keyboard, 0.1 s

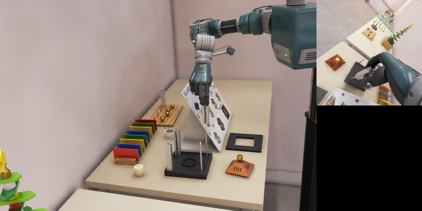R 140 456 1183, -1 100 -1, -28 -1 -96, 18, tips 15 31 124, 24 63 125, 6 63 125, -10 42 56, -22 42 51. Base. Camera 714, -3 36 93, 100 9 0

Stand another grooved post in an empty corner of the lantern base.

> f3 s1 x15
